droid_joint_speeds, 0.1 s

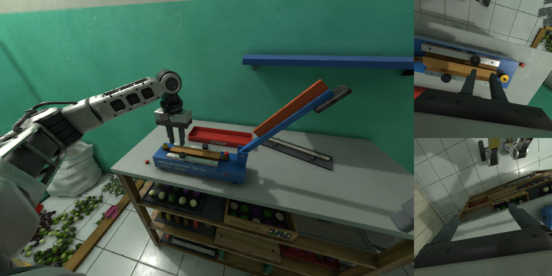R joints 129 66 -103 126 -64 99 -120, 319 -250 220, 0 0 -100, 0 100 0, 110. L joints 82 55 -69 95 86 -105 47, 466 294 133, 0 0 -100, -14 99 0, 30. Torso joints 386. Base. Camera 122 34 428, 77 32 -56, 38 -93 0

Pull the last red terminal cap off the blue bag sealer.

[0.01, 0.00, 0.00, -0.01, 0.01, 0.01, 0.00, 0.00, 0.16, -0.61, -0.15, -0.19, 0.00, -0.01, 0.43, 0.73, -0.004, 0.000, 0.000, 0.00]
